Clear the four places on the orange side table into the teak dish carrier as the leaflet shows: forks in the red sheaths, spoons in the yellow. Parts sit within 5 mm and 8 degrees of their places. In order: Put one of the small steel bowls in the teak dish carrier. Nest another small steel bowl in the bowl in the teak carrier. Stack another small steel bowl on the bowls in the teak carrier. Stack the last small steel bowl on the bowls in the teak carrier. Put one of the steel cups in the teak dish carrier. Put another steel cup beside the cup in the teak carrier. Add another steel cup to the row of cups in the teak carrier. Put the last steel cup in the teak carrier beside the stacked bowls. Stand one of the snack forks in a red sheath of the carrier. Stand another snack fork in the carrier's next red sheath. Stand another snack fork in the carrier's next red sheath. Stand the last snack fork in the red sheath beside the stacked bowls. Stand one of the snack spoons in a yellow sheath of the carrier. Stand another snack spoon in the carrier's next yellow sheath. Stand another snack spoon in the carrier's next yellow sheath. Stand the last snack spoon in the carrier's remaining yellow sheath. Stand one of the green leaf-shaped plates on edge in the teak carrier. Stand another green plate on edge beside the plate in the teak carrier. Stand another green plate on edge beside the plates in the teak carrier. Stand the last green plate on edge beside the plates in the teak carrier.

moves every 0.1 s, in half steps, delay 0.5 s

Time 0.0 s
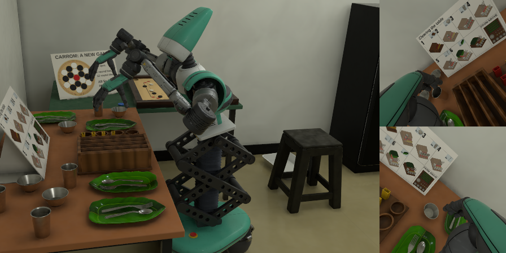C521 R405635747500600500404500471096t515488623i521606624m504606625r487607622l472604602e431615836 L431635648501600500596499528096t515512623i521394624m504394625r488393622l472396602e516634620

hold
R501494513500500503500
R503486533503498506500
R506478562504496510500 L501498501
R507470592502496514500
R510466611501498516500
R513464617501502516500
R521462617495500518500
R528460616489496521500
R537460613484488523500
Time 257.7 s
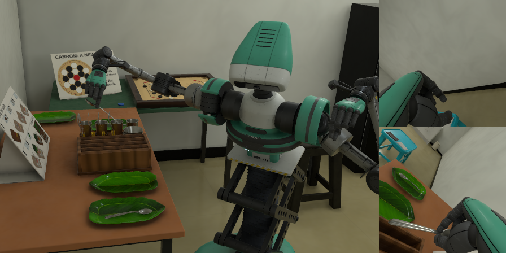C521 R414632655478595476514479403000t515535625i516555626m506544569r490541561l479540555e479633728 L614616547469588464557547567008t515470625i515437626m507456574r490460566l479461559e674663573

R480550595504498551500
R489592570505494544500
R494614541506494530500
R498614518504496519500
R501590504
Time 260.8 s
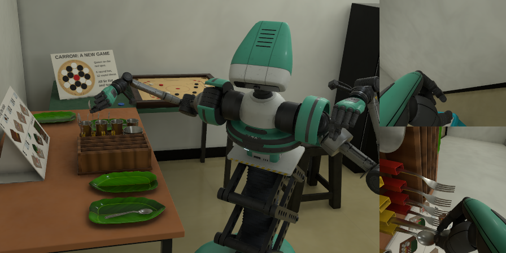C521 R401659696418549471529492405000t516535624i517555626m506544568r490541561l479540555e509662741 L614616547469588464557547567008t515470625i515437626m507456574r490460566l479461559e674663573

R503514503
R504506502
hold
R499500499
R492500497
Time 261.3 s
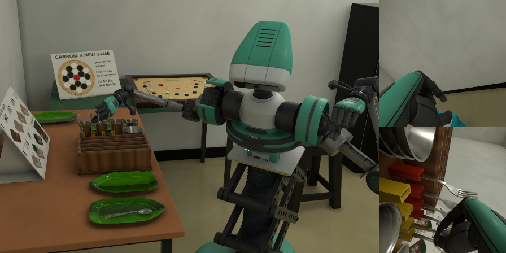C521 R402670696417547470529491405000t516535624i517555626m506544568r490541561l479540555e512668739 L614616547469588464557547567008t515470625i515437626m507456574r490460566l479461559e674663573

R489500497
R490500498
hold
hold
hold
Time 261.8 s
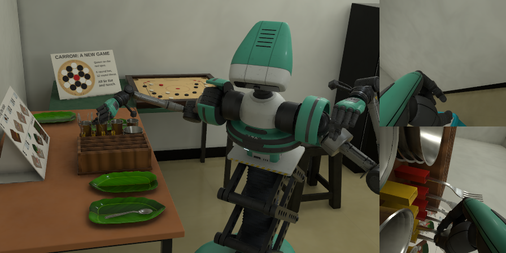C521 R402672696417548470529491405000t515535624i517555626m506544568r490541561l479540555e513669739 L614616547469588464557547567008t515470625i515437626m507456574r490460566l479461559e674663573

Rt500502499i500497499
Rt499500500i500499500
Rt500499500i500501500
Rt500498500i500502500
R500500500t501498500i500503500
Rt501497500i500503500
Rt500495500i499508499m500500502r500500502l500500502
Rt500497500i499506499l500499502
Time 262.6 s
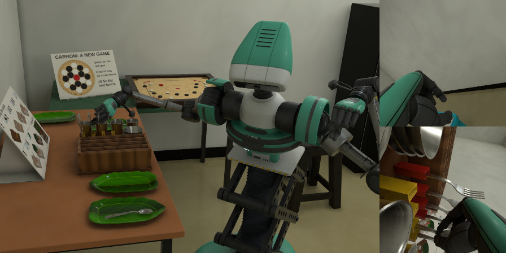C521 R400672695417548470529491405000t515535624i516555626m506544568r490541561l479540555e511668739 L614616547469588464557547567008t515470625i515437626m507456574r490460566l479461559e674663573

Rt500499500m500500502l500499503
Rm500500502r500500502l500500502
R506496503t500501500m500500502l500500502
R517490506m500500502r500500502
R524482508m500500502
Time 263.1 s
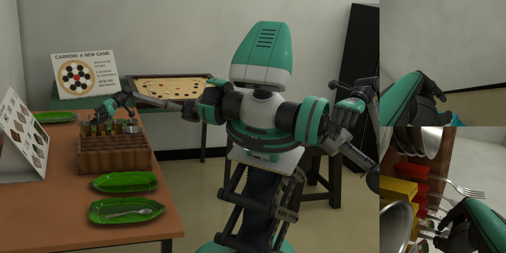C521 R400672695417548470529491405006t515531624i516559626m506544568r490541562l479540556e511668739 L614616547469588464557547567008t515470625i515437626m507456574r490460566l479461559e674663573

R520478506m500500502e522470521
R515476505501500501500m500500502e527430538
R514474503500498503500e524398543 Le500500500
R513474502e523368539
R511472500e513342526
